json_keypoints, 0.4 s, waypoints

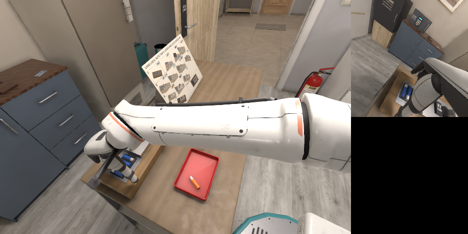R 786 146 92, 1 0 -100, 100 9 1, 100, tips 22 -16 175, 22 148 176, 9 62 105, -14 57 93, -30 55 84. Base. Camera 444 241 581, 41 -58 -70, -85 -53 -7
{"arm": {"points": [785.3, 145.7, 211.6, 726.6, 140.2, 91.1, 845.8, 151.4, 92.0], "thumb": [21.6, -15.7, 175.2], "index": [21.8, 148.4, 176.2], "middle": [9.2, 62.2, 105.1], "ring": [-13.6, 57.1, 93.4], "little": [-30.4, 55.3, 84.4]}, "base": [0.0, 0.0, 0.000]}

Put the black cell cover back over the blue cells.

{"arm": {"points": [784.6, 143.9, 216.0, 726.8, 138.5, 95.5, 844.2, 149.5, 96.4], "thumb": [21.6, -13.1, 175.8], "index": [21.8, 143.6, 177.1], "middle": [8.8, 61.8, 104.6], "ring": [-13.7, 57.3, 93.2], "little": [-29.5, 55.6, 84.1]}, "base": [-0.2, 0.2, 0.000]}
